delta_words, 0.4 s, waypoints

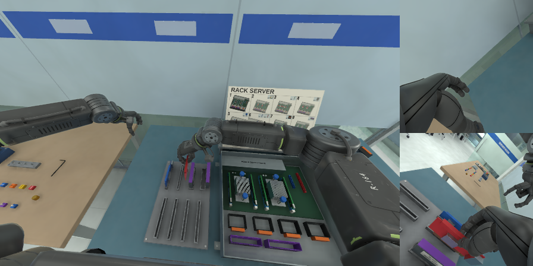R -53 481 301, 0 100 1, -100 0 9, 1, tips 12 32 104, 20 46 105, 5 46 105, -8 28 56, -17 33 46. L -288 421 436, 0 100 0, -8 0 -100, 58, tips 13 -4 105, 20 -75 105, 6 -74 105, -8 -34 56, -18 -33 50. Base. Camera 637, 0 72 69, 100 0 0

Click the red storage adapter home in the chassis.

R right 159 up 25 near 9 tipaway 0 close 1t508542469i494479487m498477485r500500500l500500500 L right 1 open 1t500500500i500500500m500500500r500500500l500500500 B500500500
